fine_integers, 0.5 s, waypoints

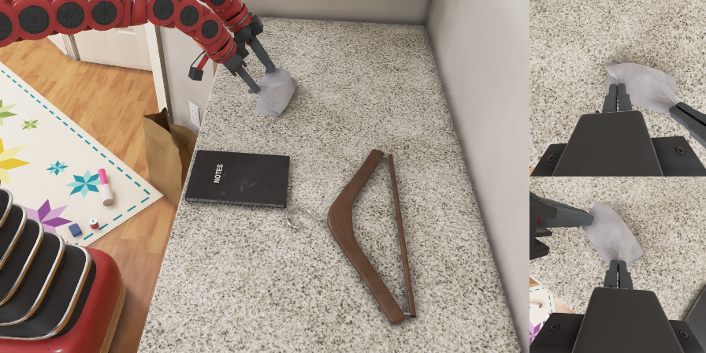R 739 185 68, 45 30 -84, 54 -84 -1, 2. L 771 280 68, 53 3 -85, 8 -100 1, 2. Camera 840 -814 757, -5 71 -70, 100 8 1
73941,18510,6844,-27508,-8038,-8019,185,77144,27999,6802,-30059,-1237,-8690,179

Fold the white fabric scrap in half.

75516,19073,1984,-27548,-7155,-8925,419,79034,28814,2189,-29987,-287,-9242,405
